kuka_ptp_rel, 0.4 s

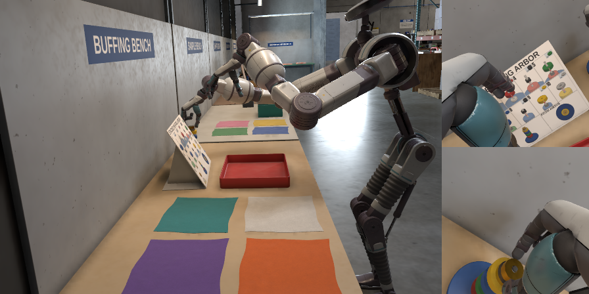R joints 83 15 -37 58 27 -72 21, 1005 -157 178, 0 -1 -100, 100 1 0, 20, tips 20 31 154, 24 88 155, 9 55 88. L joints 84 32 -39 106 41 -104 42, 776 151 376, 0 0 -100, -100 0 0, 119, tips 22 14 152, 30 -130 154, 6 -130 154. Torso joints 489. Base. Camera 614 2005 586, 10 -96 -24, -99 -9 -5

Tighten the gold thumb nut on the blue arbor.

R: GRIP(3.1)
R: SET_thumb({thumb_x -16.6, thumb_y 12.5, thumb_z -0.7})
R: SET_index({index_x 15.4, index_y -11.4, index_z -0.9})
